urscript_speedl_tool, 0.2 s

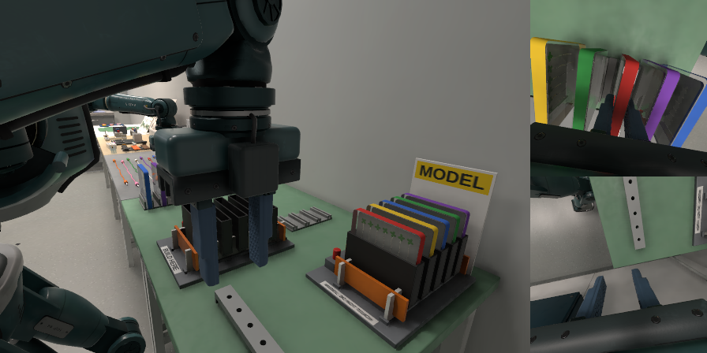R -26 144 217, 1 100 0, 83 0 55, 40. L -327 245 904, 0 100 0, -84 0 -55, 16. Base. Camera 358, 0 28 96, 100 -1 0

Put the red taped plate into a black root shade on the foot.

speedl(in_tool([0.000, 0.000, 0.000, 0.00, 0.00, 0.00]), a=5) # right
rq_move(162) # right
speedl(in_tool([0.000, 0.000, -0.072, 0.00, 0.00, 0.00]), a=5) # left
rq_move(255) # left
set_base([0.000, 0.000, 0.00])
